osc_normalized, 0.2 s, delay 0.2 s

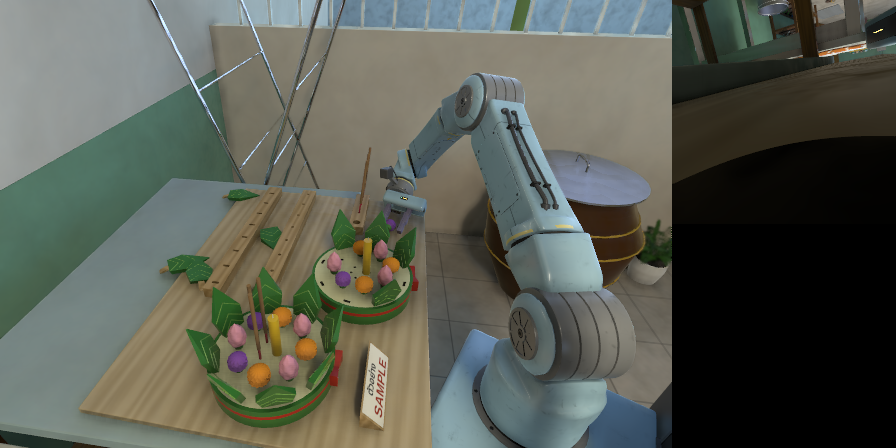R 458 -256 26, -10 88 -46, -99 -11 -1, 35. Base. Camera 121 448 547, 47 -68 -56, -82 -57 1

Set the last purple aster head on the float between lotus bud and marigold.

[0.000, 0.000, 0.000, 0.000, 0.000, 0.000, 0.52, 0.000, 0.000, 0.000]
